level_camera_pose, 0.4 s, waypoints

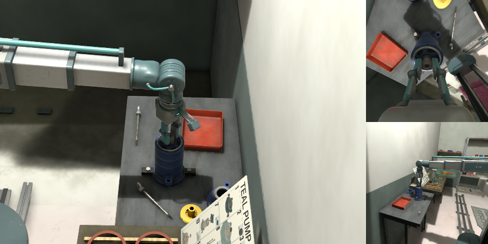R 7 1111 972, 0 100 0, -71 0 -70, 24. Base. Camera 1252, 3 73 68, 100 -4 0
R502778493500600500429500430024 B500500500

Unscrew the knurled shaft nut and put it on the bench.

R502777493500600500484500401000
